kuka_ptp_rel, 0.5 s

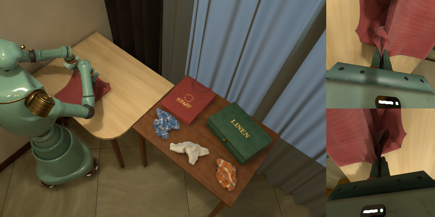R joints 39 11 -39 105 136 163 64, 443 -97 147, 10 0 -100, 100 0 10, 5. L joints 49 19 -54 105 99 -142 26, 442 88 147, 10 0 -99, -99 0 -10, 6. Torso joints 369. Base. Camera -105 -1189 1615, 41 34 -84, 66 -75 2

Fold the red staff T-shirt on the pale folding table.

R: PTP_REL {A1 -0.49, A2 -1.59, A3 1.73, A4 -2.81, A5 0.12, A6 -2.17, A7 -0.80}
R: GRIP(4.2)
L: PTP_REL {A1 -0.52, A2 -0.84, A3 1.27, A4 -2.81, A5 -1.28, A6 1.19, A7 -3.21}
L: GRIP(4.3)
